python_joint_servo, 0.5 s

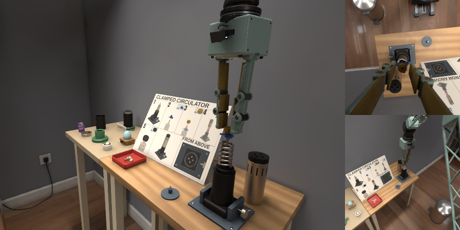R joints 26 38 95 0 47 167, 756 -360 264, 0 0 -100, 23 97 0, 40. Torso joints 154. Camera 308 -610 395, 68 70 -23, 72 -69 3
arm.servo_j([0.460, 0.659, 1.656, 0.002, 0.825, 2.914])
arm.gripper.move(0.040)
torso.move(0.154)

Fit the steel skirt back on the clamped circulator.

arm.servo_j([0.457, 0.633, 1.583, 0.000, 0.885, 2.301])
arm.gripper.move(0.082)
